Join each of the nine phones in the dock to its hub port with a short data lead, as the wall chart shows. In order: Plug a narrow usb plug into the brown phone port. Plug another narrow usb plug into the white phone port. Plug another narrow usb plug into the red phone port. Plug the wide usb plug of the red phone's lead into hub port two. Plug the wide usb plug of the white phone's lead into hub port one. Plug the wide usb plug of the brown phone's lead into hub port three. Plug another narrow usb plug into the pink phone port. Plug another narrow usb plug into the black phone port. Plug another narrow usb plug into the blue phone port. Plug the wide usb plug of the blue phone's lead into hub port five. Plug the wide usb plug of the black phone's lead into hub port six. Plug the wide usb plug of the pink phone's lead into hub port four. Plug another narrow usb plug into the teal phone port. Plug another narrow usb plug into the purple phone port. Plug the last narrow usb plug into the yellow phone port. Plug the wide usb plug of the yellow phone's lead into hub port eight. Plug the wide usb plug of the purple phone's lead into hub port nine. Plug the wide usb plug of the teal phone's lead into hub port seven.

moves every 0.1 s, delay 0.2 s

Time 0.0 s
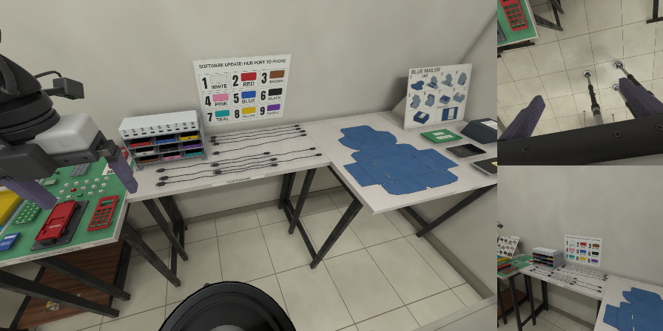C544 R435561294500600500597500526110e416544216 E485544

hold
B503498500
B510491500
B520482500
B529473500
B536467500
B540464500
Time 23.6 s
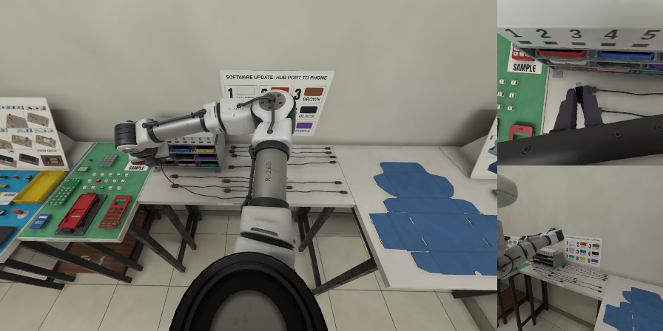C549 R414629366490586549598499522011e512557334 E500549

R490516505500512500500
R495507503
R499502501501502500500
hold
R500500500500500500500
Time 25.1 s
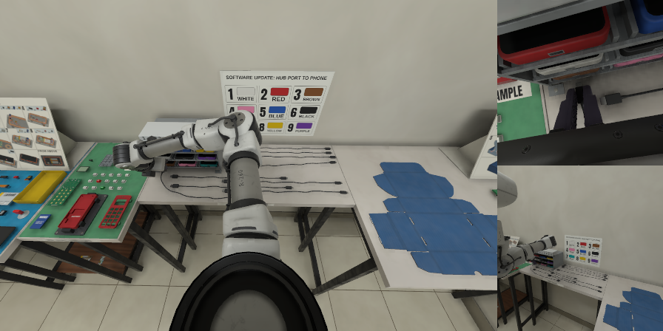C549 R407649373501586552600500499011e494571337 E500549

hold
hold
R500500502
R499500503
R499500503
R499500503
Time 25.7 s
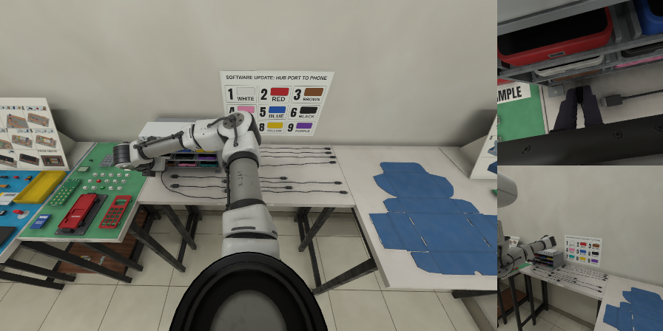C549 R407649374502586552600499499011e493571337 E500549

R500500504
R500500504
R500500504
R500500504
R500500505
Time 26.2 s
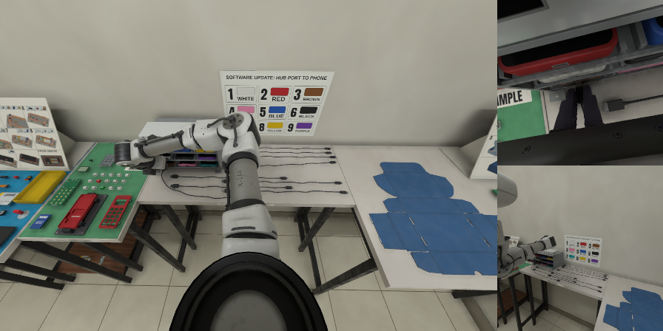C549 R407649376501586552600499499011e493572337 E500549

R500500505
R500500506
R500500507
R500500508
R501500509
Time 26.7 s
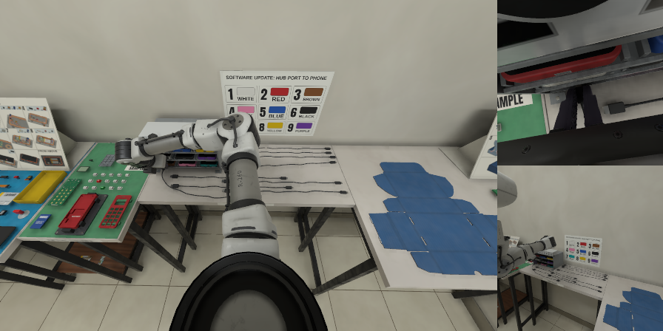C549 R407649377502586551600499499011e493572338 E500549

R501500510
R501500509
R501500511e498498500
R501500512e498498500
R500501501500500500500
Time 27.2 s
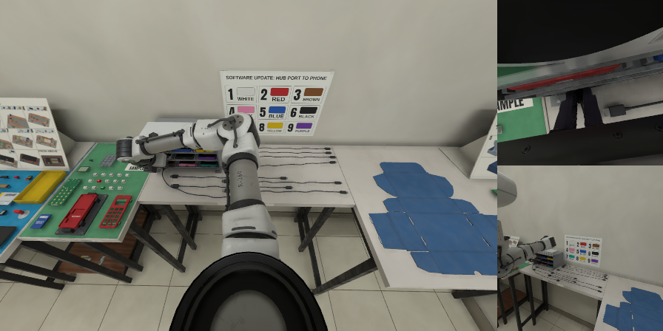C548 R407649378502587550600498499011e492573338 E500549

R500501501502500501500
hold
hold
hold
hold
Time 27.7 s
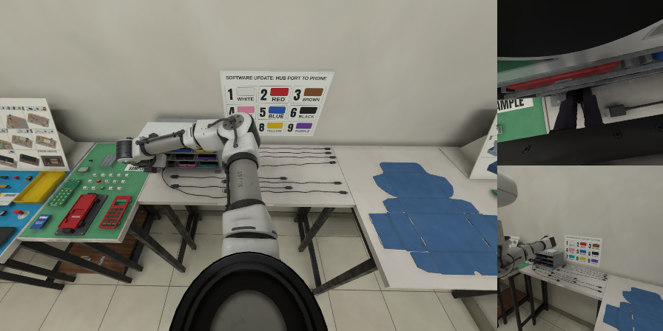C549 R407649378501586551600499499011e493573338 E500549

R500500500
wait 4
R500500500500500500510
R500500501501500500509
hold
R500500501501500500500
hold
hold
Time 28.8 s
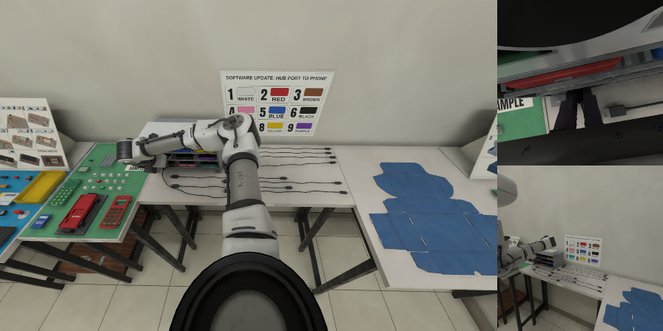C549 R407649378501586552600499499017e493573337 E500549

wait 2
R500496496
R500486489
R500473483499500500500
R500463480497500500500e506478498
R506457479495501501510e511474497
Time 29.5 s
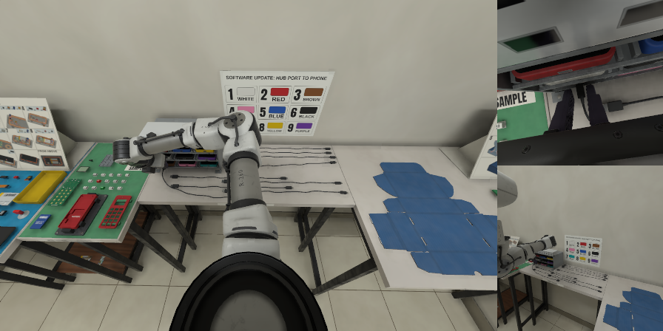C549 R407645375501586552600499499020e493571337 E500549

R520455479493504501500e523473496
R538463483494507501500e536477495
R556481491497510500500e548484493
R568497497500513500500e554490490
R572503500500514500500e557494487
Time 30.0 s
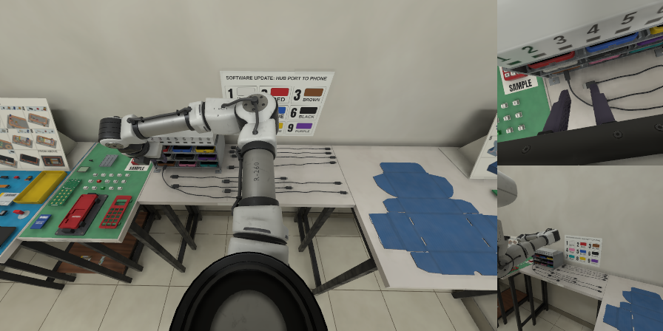C549 R418625366503589545600501493030e503559336 E500549

R573503500500513499500e557494483
R573503499501513499500e556495479
R572503499501514499500e553496476
R572503499501514500500e550497472
R572503500500517499500e547496470
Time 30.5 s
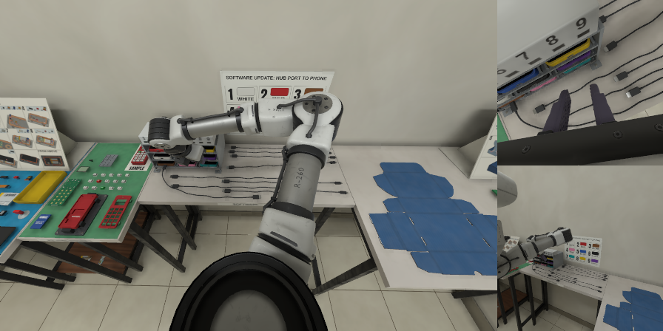C549 R455626365513589544595501470030e532555328 E500549

R572503501500523499500e538497472
R567503502501529499500e529498477
R559504502501533499500e520500484
R552503502501534499500e511501490
R548503503501535499500e508502493
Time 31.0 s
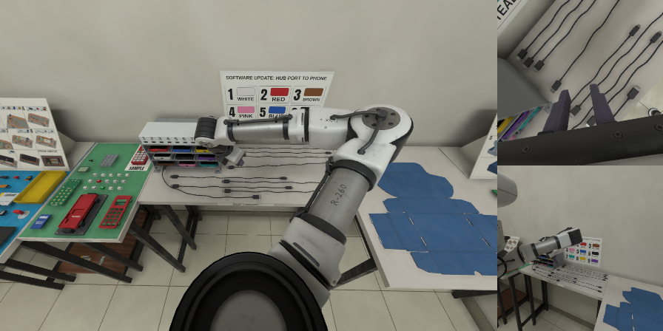C549 R491627365530588537576501435030e555554313 E500549

R547503502500535499500e507503494
R545503502500534499500
R544506502500530498500
R542512501500525498500
R538518501500519499500e509510494
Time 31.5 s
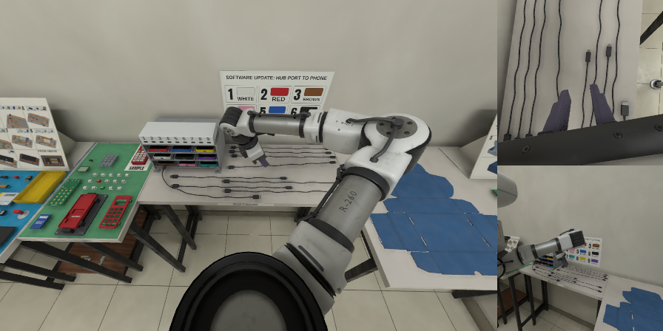C549 R516629367547587513523502403030e560555309 E500549

R533524501500512500500e510511493
R526524501500506500500e508510494
R519521500
R512514500
hold
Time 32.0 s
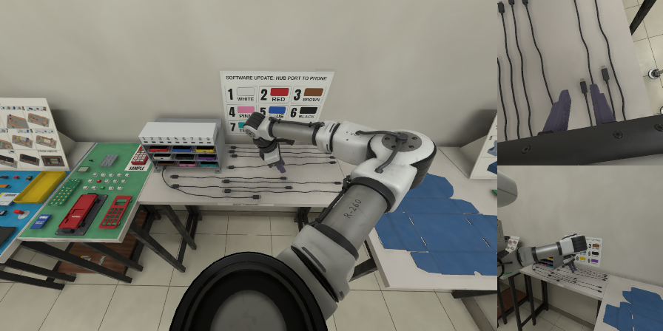C549 R533640367550587500498501400030e565561305 E500549

hold
hold
R500510501500500499491
R500519501
R499522500
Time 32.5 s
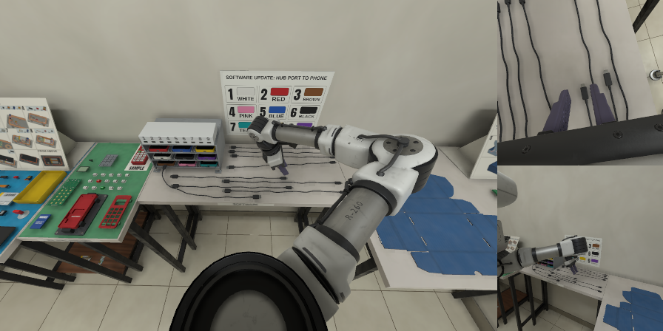C549 R535642367550587500499501400030e566562304 E500549

R499517500
R499515499
R500512500
R500508502
R500503502499500500500e498498502
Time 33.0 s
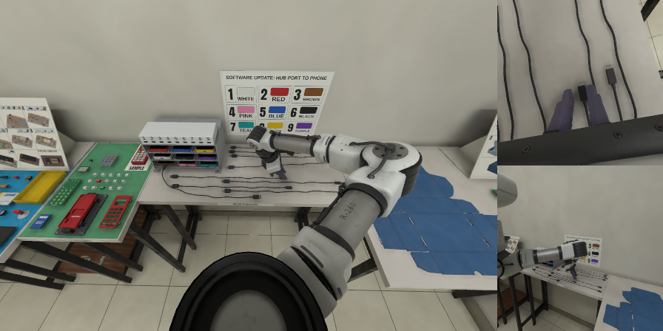C549 R535652367550586500499501400021e566568306 E500549

R500501501
R500501501
R500503500
R500505500
hold
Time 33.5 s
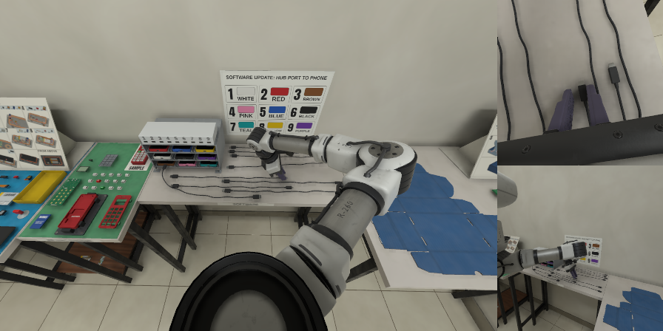C549 R535653368551586499499500400021e565569307 E500549

R500501500500500500479
hold
hold
hold
hold
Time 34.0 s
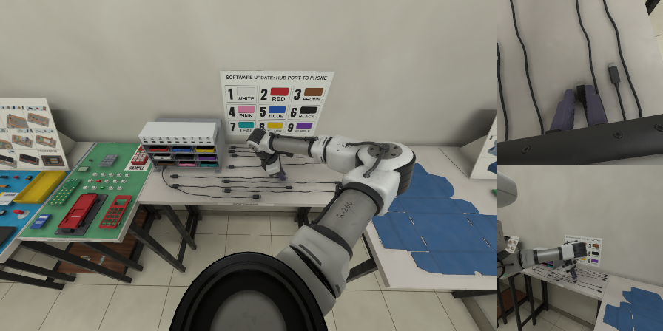C549 R535654368551586499499500400012e565570308 E500549

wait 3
R500485501501496500500
R500467502501492500500
R501448503500487500500e505464486
R503439506500481499500e505459482
R506434511501475497500e506457476
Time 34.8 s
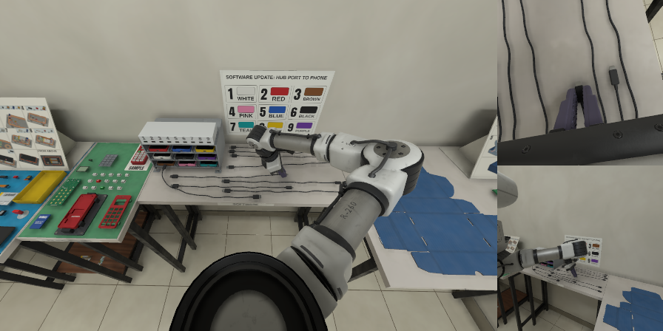C549 R535648368550586503504501400011e566566305 E500549

R508436514501470496500e511471471
R509442516502467495500e516487469
R510448518503467495500e520503469
R510451519503467495500e518502469
R509452519504466496500e515497467
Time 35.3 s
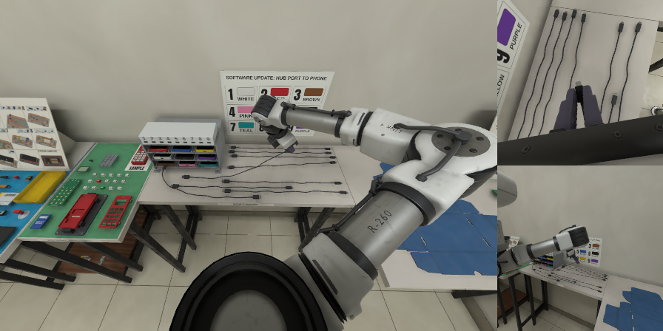C549 R538616374548584527549501413011e571550292 E500549

R508452518505466496500e513495467
R507452517505466497500e512499469
R507452517505466498500e511505474
R507452516506467498500e510509478
R506454513506469499500e508511485
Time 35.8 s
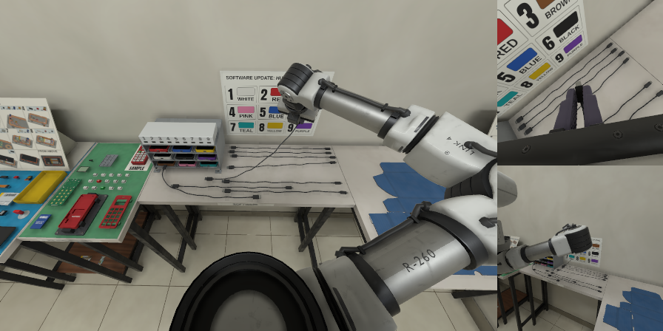C549 R542591383528578556590500456011e579549276 E500549

R505457509505472499500e506512493
R505460507505475500500e504512499
R504461505504476500500e502511504
R504461503504476500500e500510508
R502461500504476500500e498506512
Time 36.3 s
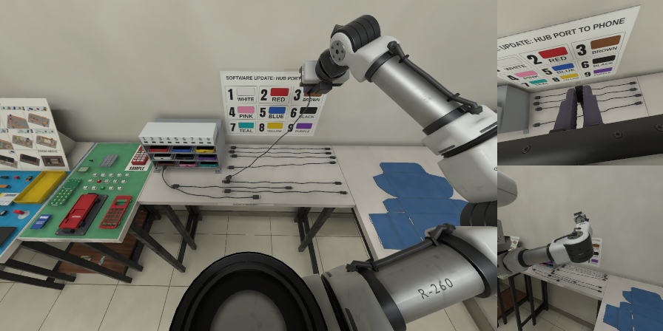C549 R545568389494572569600500508011e582554270 E500549

R499465499503477501500
R494471497502477500500
R485483496500474499500
R476493494498472498500e490503525
R464507492497469497500e488502528
